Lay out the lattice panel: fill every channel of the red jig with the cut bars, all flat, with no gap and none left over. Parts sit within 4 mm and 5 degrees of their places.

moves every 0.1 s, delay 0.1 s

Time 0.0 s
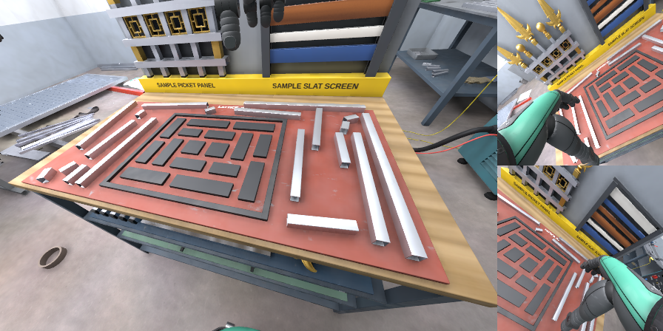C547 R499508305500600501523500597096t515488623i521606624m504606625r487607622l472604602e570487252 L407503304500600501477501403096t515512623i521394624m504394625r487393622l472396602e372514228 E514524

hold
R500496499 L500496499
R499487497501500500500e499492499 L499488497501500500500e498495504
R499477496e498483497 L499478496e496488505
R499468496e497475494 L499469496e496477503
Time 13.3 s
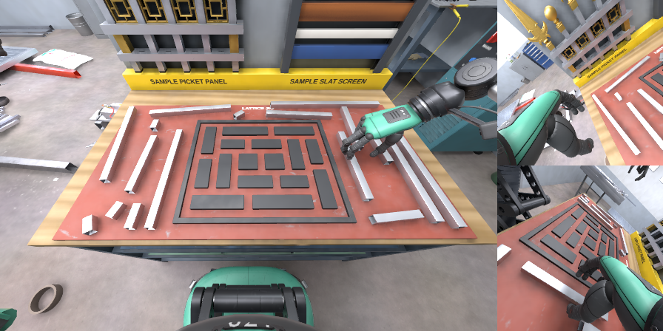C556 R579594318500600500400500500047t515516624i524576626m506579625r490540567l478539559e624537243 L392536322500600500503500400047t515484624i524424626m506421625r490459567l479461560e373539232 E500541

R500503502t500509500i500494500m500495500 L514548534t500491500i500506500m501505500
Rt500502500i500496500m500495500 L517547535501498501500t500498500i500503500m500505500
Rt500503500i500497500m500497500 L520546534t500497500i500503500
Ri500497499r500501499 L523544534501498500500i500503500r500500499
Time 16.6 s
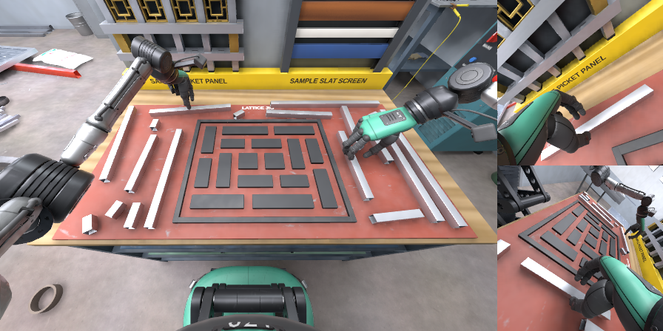C557 R578595318500600500400500500030t515524624i524569625m506570625r490541566l479539560e624538243 L446595378501600501512501401030t515476624i524430626m506431625r490460566l479461560e415566277 E500541

R500513499t500503500i500499500m500497500 L499512499500499500500t500497500i500503500m500503500
R500510500t500509500i500493500m500492500 L500510499t500491500i500509500m500508500
R500506500t500511500i500489500m500489500 L500506500t500498500i500502500m500501500r500499500
R500503500t500505500m500495500 L500503500t500494499i500503499m500503499r500499499l500500499
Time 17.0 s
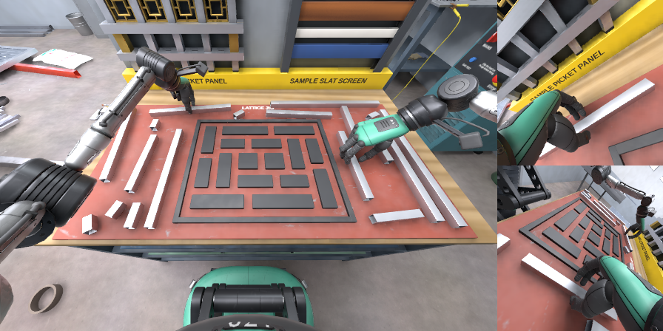C557 R578600318500600500400500501021t515529625i524566625m506565626r490541566l479539560e624539243 L445599378501600501513501401020t515471624i524435626m506435625r490460566l479461560e415568276 E500541

Rt500500499i500501500 L500501500t500497500i500504500m500504500l501500500
Rt501506498i499500499m500498498r500500499l500500499 Lm500504500l501500500
Rt501512497i499498499m500496498r500500497l500500497 Lt500501500i500499500m500499500
Rt501514496i499495498m500494497 Lt501495498i499500499m500500499l500500499
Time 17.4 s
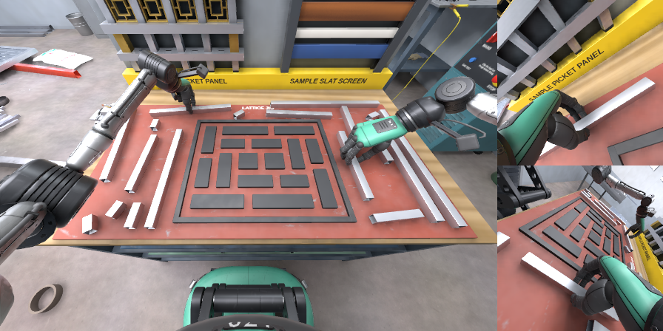C557 R578601318500600500400500500017t515531624i524563625m506563625r490541566l479539559e624539243 L445600378501600501513501401017t515470625i524438626m506437625r491459566l479461559e415568276 E500541

Rr500500497l501500497 Lt501489496i499502498m500503498r499500497l500500498
Ri499494498m500493497r500500497l501501498 Lt501488496i499505498m500505498l500500497
R500496499l501501498 L500495500t501490497i499506498r500500497
R500489499r500500497l500500498 L500487500m500506498r500500497l501500497
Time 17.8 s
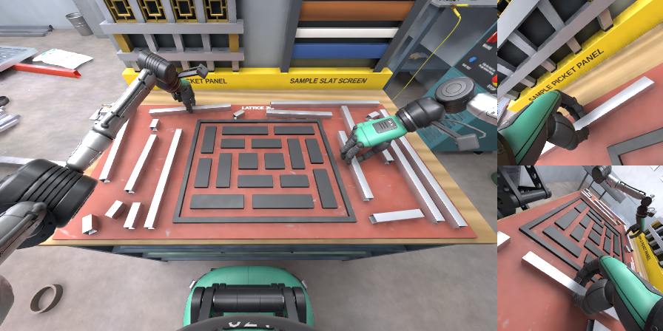C557 R578601318500600500400500500015t515532624i523563625m507562625r490540562l479540555e624539243 L445600378501600501513501401016t515467623i523436625m506436625r490460563l479461557e415568276 E500541

R496480499m499493498r500500497l500500498 L501477496500503500500
R489474498 L502469489500509500500r500500497l500499498e488490498
R477474496r500501497l500501498 L504472482500514500500r500499497l500500498
R463480494 L504482479500518500500
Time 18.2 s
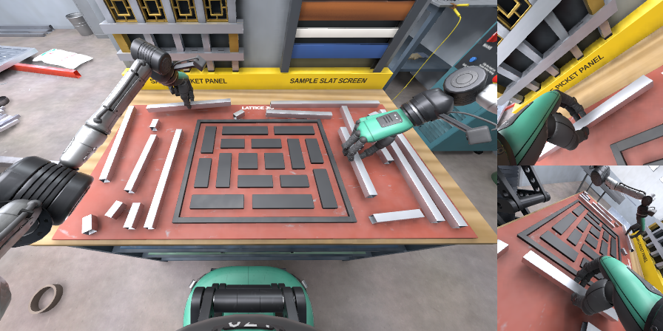C557 R576593318500600500400500501015t515532624i523563625m506562626r491540559l479540553e624537243 L446591375500600501505501400016t516467623i523437625m507437625r490460560l479460554e411565275 E500541

R453489492 L505494476500520500500r500499497l500499498
R449496492r499501499l500501499 L505498477500520500500
R452502492 L505499476500520500500
R458506492e494502514 L506499476499520500500t500491497r499499499l500499499
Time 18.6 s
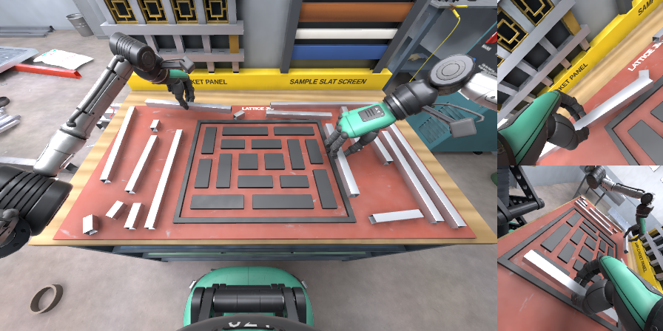C557 R557589315501600500400501500015t515532624i523563625m506562626r490542557l478541552e622538248 L448588366500600501479501402016t516467623i523437625m507437625r490459557l479459552e405567270 E500541

R468509494r500501499 L506499476499520500500
R479510496 L506499476500520499500
R489509498 L505500476500520499500
L505499476500520500500
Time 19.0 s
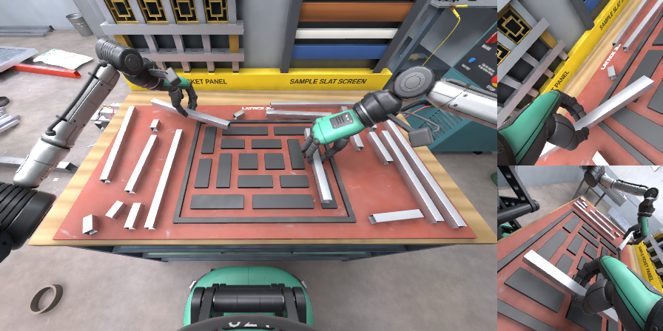C557 R546593313501600500400501501015t515532624i523563625m506562626r490543556l478542551e621539251 L451588357500600501452501412016t515468623i523437625m507437625r490458556l478459551e400568265 E500541

L505499476499520500500
L506500476499520500500
L505500476499520500500
L506499476500520500500
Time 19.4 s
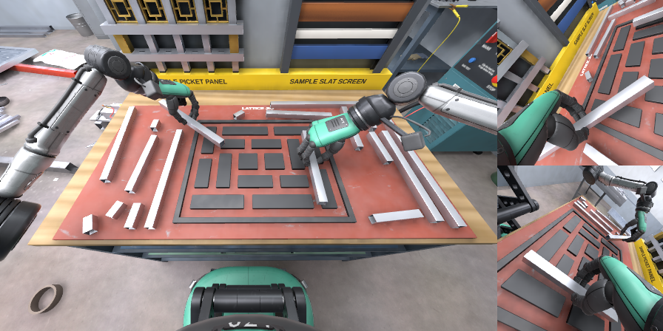C557 R545594313500600500400500500015t515532624i523563625m506562626r490543556l478542551e621539251 L453588346500600501427501431016t515468623i523437625m507437625r490458556l478459551e396568261 E500541

L505499476500520500500
L506500476499520500500
L506500476499520499500
L506500476499520500500
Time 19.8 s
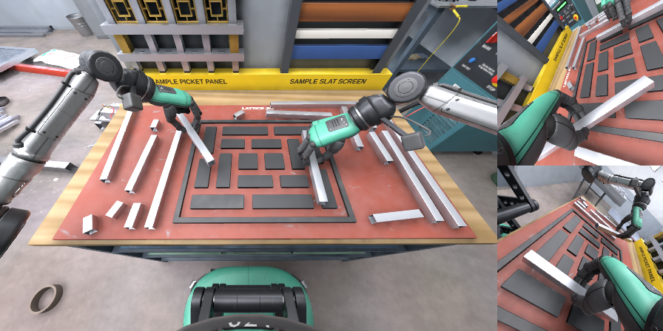C557 R545594313500600500400500500015t515532624i523563625m506562626r490543556l478542551e621539251 L456588336500600501411500454016t515468623i523437625m507437625r490458556l478459551e394568258 E500541

L505499476500519500500
L506499476500519500500
L506501476499520500500
L506504476499520500500
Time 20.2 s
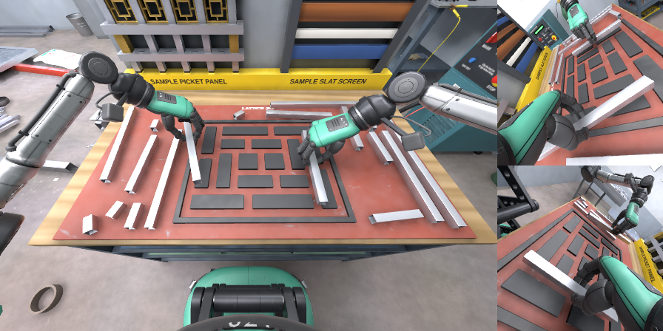C557 R545594313500600500400500501015t515532624i523563625m506562626r490543556l478542551e621539251 L458588328500600501403500476016t515468623i523437625m507437625r490458556l478459551e393568257 E500541

L505508480499517500500
L503511485500512500500
L502510491500507500500
L500506496500503500500
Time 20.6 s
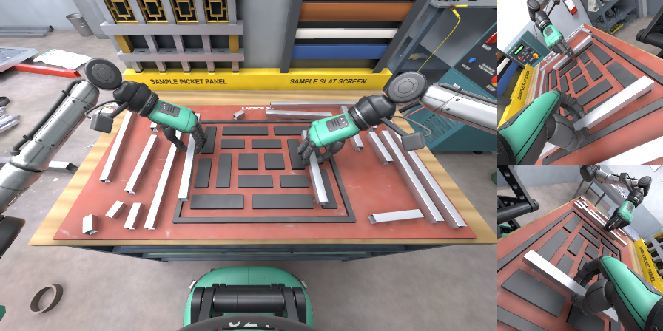C557 R545594313500600500400500501015t515532624i523563625m506562626r490543556l478542551e621539251 L459592320500600501400500497016t515468623i523437625m507437625r490458556l478459551e393569256 E500541

L500501499
Rt500512497i500495499m500493497
hold
R500500499 L500500500
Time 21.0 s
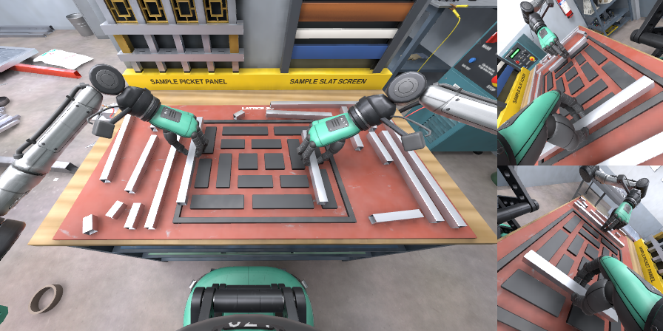C557 R545594313500600500400500500015t515532624i524563625m506562625r490543556l478542551e621539251 L459593320500600501400500499016t515468623i523437625m507437625r490458556l478459551e393570255 E500541

R500505499501498500500 L500506500500501500500
R500510499503497500500 L499511500
R500513499 L499513500501501500500
R500511499 L499512500
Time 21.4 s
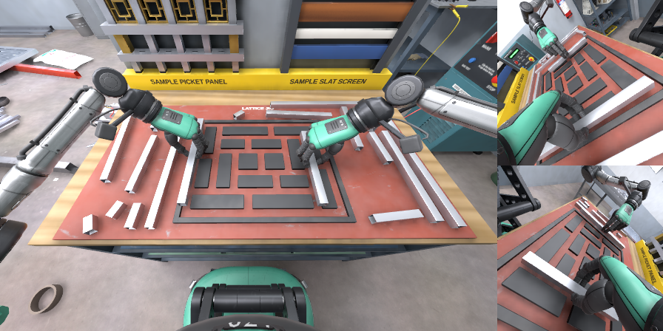C557 R545597313500600503400500498015t515532624i524563625m506562625r490543556l478542551e621540251 L459596320500600501400500500016t515468623i523437625m507437625r490458556l478459551e393570255 E500541

R500510499 L500511499t500490498i500505499m499505498r500499499
R500508500 L500509499
R500506500
hold
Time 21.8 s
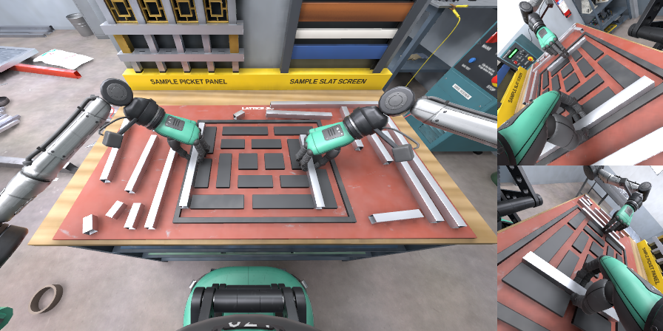C557 R545601313500600503400500498015t515532624i524563625m506562625r490543556l478542551e620541251 L459600320500600502400500500016t515468624i524437625m506437625r490457556l478459551e393571253 E500541

L500500500
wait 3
R500500500t500509497i499496499m500495498 Lt500492498i500503499m500504499
R500499500t500503499i500499499m500498499 L500499500t500497500i500501500m500501500
Rt500499500i500501500m500501500 L500498500t500501500i500499500m500499500
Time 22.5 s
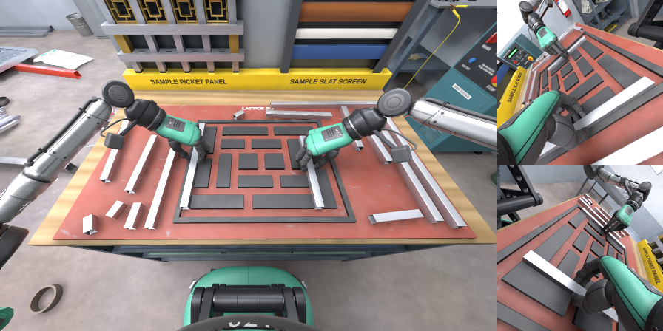C556 R545601313500600503400501498016t515532624i524563625m506562625r490543556l478542551e620541251 L459600320500600502400500500016t515468624i524437625m506437625r490457556l478459551e393572254 E500541

R500497500t500499500i500501500m500501500 L500497500t500502500i500499500m500499500
R500491500t500498500i500502500m500502500 L500492500t500502500i500498500m500498500
R502485500t500498500i500503500m500502500 L499485500t500502500i500497500m500497500
R509478499t500495500i500505500m500505500r500499501l500499501 L492478502t500505500i500496500m500496500r500501501l500501501
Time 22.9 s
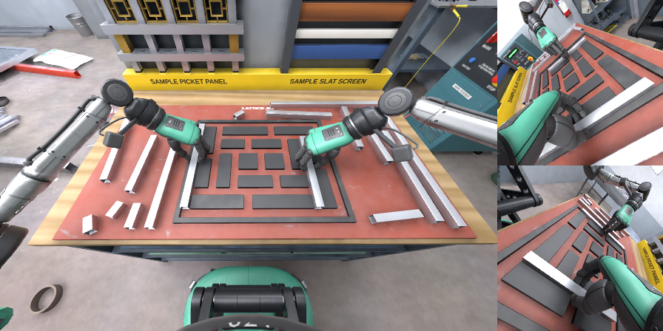C557 R545599313500600503400500498020t515530624i524565625m506564626r490543556l478542551e621541251 L459598320500600502400500500020t515470624i524435625m506435625r490457556l478459551e393571254 E500541

R519475499t500496500i500503500m500504500r500499504l500498504 L483475505r500501502l501502503
R534478499499501500500l500499503 L468479510t500504500r500502506l501502505e490485501
R547486499r500499507l501499505 L457485514499499500500r500501504l501501503
R554493499499501500500r500499505l501499504 L450493517499498500500l500500502
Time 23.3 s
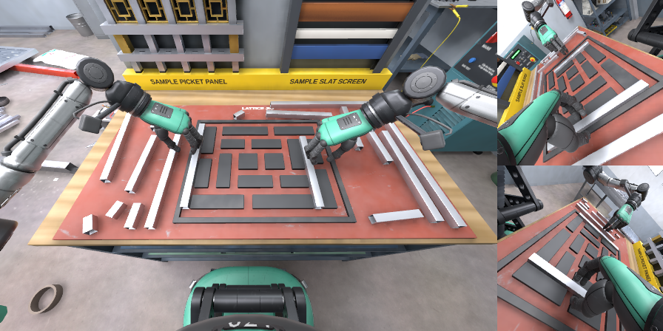C557 R555590313500600503400500499028t515526624i524568625m506568626r490541560l478540554e624537244 L450590323500600502400500500028t515475624i524431625m506431625r490459560l479461555e390566255 E500541

R555497499r500499505l501499504 L449497518i500499500r500502503l500500502
R555500499499501500500r500500502l500500502 L448500517500498500500r500502503
R555500499l500500502 L448500517500497500500r500501503
R555500499499501499500r500500501l500500501 L448500517500496501500r500500502l501500502
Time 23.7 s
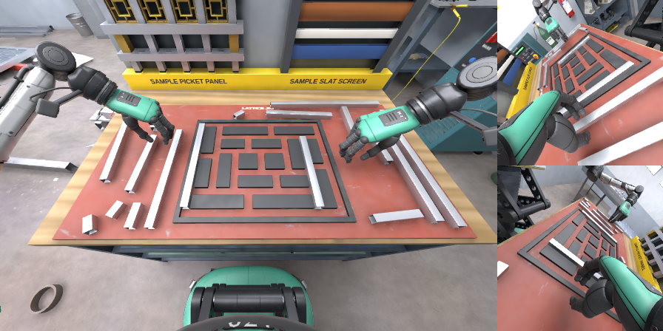C557 R580589312500600502400500500028t515525624i524568625m506569626r490540565l479539559e627535236 L427588331501600501400501496029t515475624i524431625m506431625r490461564l478461557e388562254 E500541

R555500499499501499500 L449500517500496501500
R556501500 L449501517500496501500m500499500r500499501
R554503499499501500500 L450503517500496500500r500499501l500500501
R548507499 L455506515500496500500r500499501
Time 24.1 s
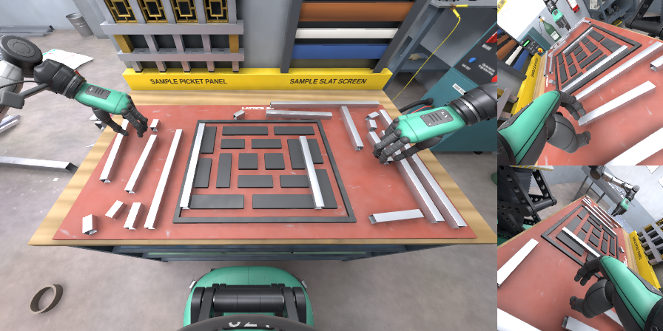C557 R599589312500600501400500501028t515525624i524568625m506569626r490540566l479539560e627534233 L409589337501600501400501491030t515475624i524430625m506431625r490460565l479461559e388558258 E500541

R540510499500501499500 L462509513500496501500
R528512500500501499500 L474512509500497501500
R516512500 L485512506500498501500
R507508500 L494508502
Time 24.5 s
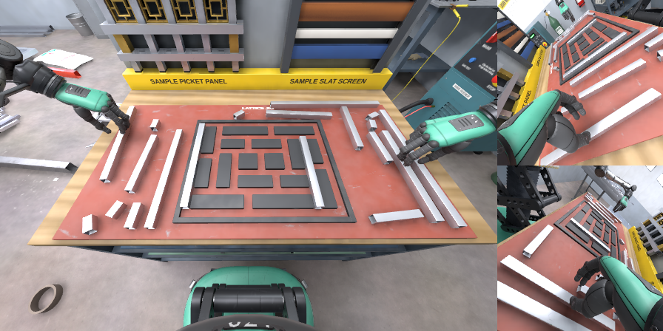C557 R614593311500600501400500502028t515525624i524568625m506569626r490540566l479539560e627535234 L395592341501600501401501486030t515475624i524430625m506430625r490460566l479461559e391556263 E500541

hold
hold
hold
hold
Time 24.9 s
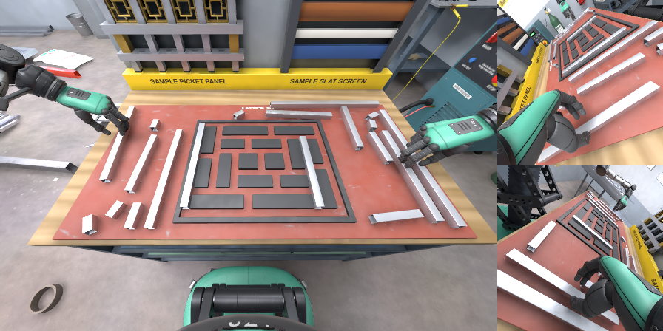C557 R615595311500600501400500502028t515525624i524568625m506569626r490540566l479539560e627536234 L394594342500600501401501486030t515475624i524430625m506430625r490460566l479461559e391556263 E500541

R499504500 L500505500
R499509499 L499510500
R499513499 L500513500
R500512500t500503500i500499501m500497500 L500512500t500497500i500502500m500503500
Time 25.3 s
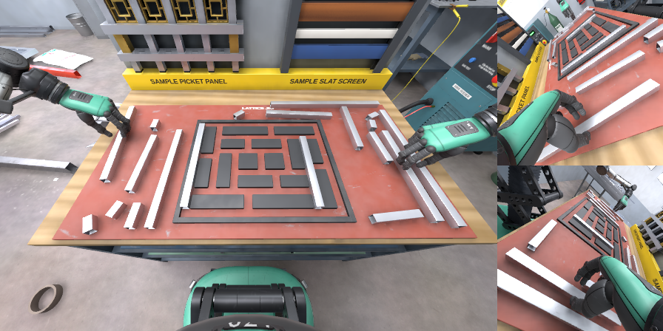C557 R615598311500600501400500502028t515525624i524568625m506569626r490540566l479539560e627536234 L394597342500600501401500486030t515475624i524430625m506430625r490460566l479461559e391557263 E500541

R500510500t500505500i500493501m500494500 L500510500t500491500i500508500m500508500
R500507500t500505500i500490500 L500507500t500496500i500504500m500503500
Rt500505500i500493500m500494500 Lt501494498i499503499m500502499r500500499l500500499
Rt500502500m500495500 L500501500t501490497i499504499m500504498r500500497l501500497
